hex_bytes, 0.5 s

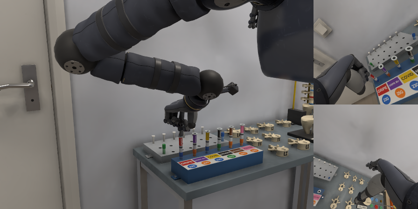R 376 -70 1022, 0 100 0, -31 0 95, 96, tips 15 -12 123, 21 106 124, 4 106 125, -13 107 122, -28 104 102. L 70 261 801, -10 97 20, 45 23 -86, 0, tips 21 -44 80, 17 -49 125, 6 -44 74, -10 -40 66, -22 -39 60. Camera 367, 0 21 98, 100 2 0

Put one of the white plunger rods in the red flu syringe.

80080180080080080000080080080080080080080080080080080080080080080081A6A974C72C7FA801FFF8008008008088277FC800800800800800800800800800
